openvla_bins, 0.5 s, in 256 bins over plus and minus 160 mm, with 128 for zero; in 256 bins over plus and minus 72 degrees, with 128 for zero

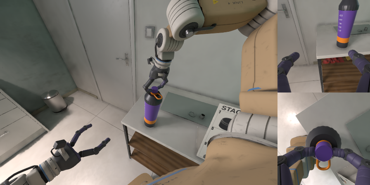R 78 -10 469, -8 66 75, 89 -30 36, 27, tips 0 -22 129, 0 22 130. L -184 180 410, 53 -32 78, 84 34 -42, 103, tips 0 60 146, 0 -60 147. Base. Head -33 39. Camera 574, 0 -78 -63

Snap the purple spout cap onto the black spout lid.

128 131 131 128 128 128 24 128 128 128 128 128 128 128 128 128 128 128 128 210 128 128 128 128 128 128 128 128 128 128 128
